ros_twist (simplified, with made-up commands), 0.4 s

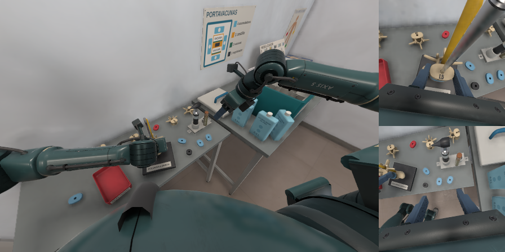R 424 -253 255, 38 19 -91, 44 -90 -1, 66. L 449 32 131, 68 -3 -73, -5 -100 0, 50. Base. Camera 106 -23 563, 67 -20 -72, -29 -96 0

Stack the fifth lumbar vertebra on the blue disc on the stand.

right_twist: {linear: {x: 0.000, y: 0.000, z: 0.000}, angular: {x: 0.00, y: 0.00, z: 0.00}}
right_gripper: {position: 0.066}
left_twist: {linear: {x: 0.000, y: 0.001, z: -0.044}, angular: {x: 0.00, y: 0.00, z: 0.00}}
left_gripper: {position: 0.045}
cmd_vel: {linear: {x: 0.000, y: 0.000}, angular: {z: 0.000}}
